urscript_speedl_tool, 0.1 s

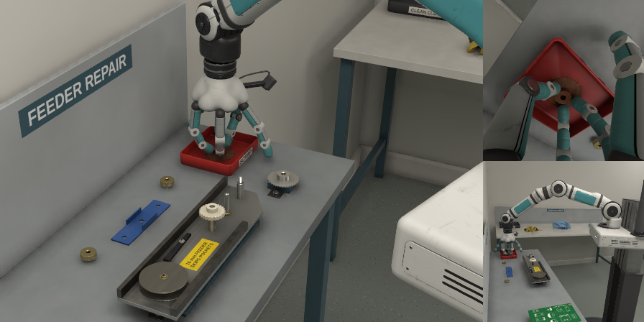R -29 701 1277, 0 100 0, -57 0 -82, 25, tips 0 -21 147, 91 -29 144, 12 17 147, -12 17 147, -95 -31 143. Base. Camera 725, 1 50 87, 100 -2 0

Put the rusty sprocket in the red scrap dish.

speedl(in_tool([0.010, -0.005, -0.119, 0.04, -0.15, 0.29]), a=5)
rq_move(202)
set_thumb([0.000, 0.000, 0.000])
set_index([0.054, -0.021, -0.027])
set_middle([-0.004, -0.010, -0.001])
set_ring([0.000, 0.000, 0.000])
set_little([-0.042, -0.006, -0.028])
set_base([0.000, 0.000, 0.00])
